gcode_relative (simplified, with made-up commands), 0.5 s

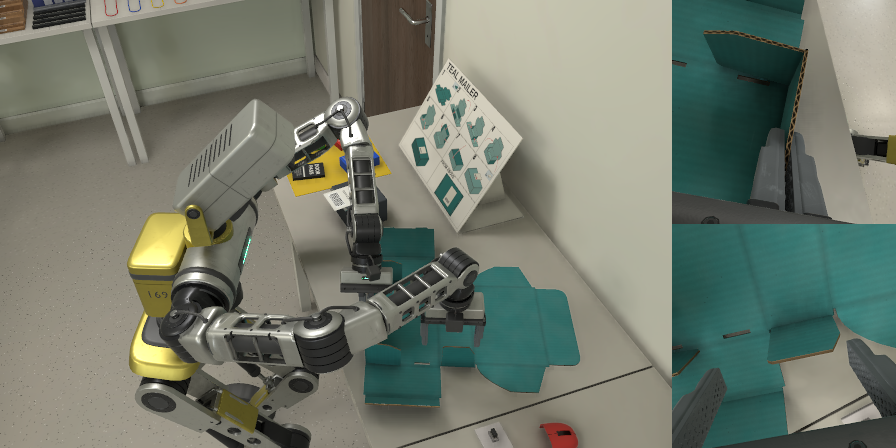R 545 -119 98, 0 0 -100, 100 1 0, 94. L 367 -51 55, 2 -54 -84, -100 -2 -1, 2. Base. Camera 460 -965 1187, -11 73 -67, 99 10 -6

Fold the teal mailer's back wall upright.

T1 G91 G1 X11.3 Y0.1 Z-45.5
T2 G91 G1 X0.0 Y0.0 Z0.0 A0.0 B0.0 C0.0 S0.0
